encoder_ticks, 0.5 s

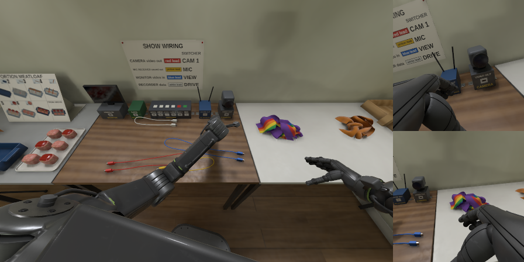R joints 101 104 -120 130 -106 26 -121, 409 -311 207, 14 64 -76, 97 -26 -4, 81, tips 13 -10 103, 18 89 104, 3 90 105, -11 90 102, -24 88 86. L joints 28 -1 -34 90 -19 -73 74, 614 9 132, 37 -30 -88, -84 -52 -17, 81, tips 13 10 103, 18 -89 104, 3 -90 105, -11 -90 102, -24 -88 86. Torso joints 771. Base. Camera 128 16 638, 63 16 -76, 25 -97 0
3199,3233,688,3528,838,2348,674,81,13,-10,103,18,89,104,3,90,105,-11,90,102,-24,88,86,2369,2032,1666,3074,1834,1222,2886,81,13,10,103,18,-89,104,3,-90,105,-11,-90,102,-24,-88,86,771,0,0,2048

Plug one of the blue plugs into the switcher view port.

3198,3230,687,3524,841,2347,672,81,13,-10,103,18,89,104,3,90,105,-11,90,102,-24,88,86,2371,2030,1666,3069,1833,1224,2887,81,13,10,103,18,-89,104,3,-90,105,-11,-90,102,-24,-88,86,771,-25,106,1854
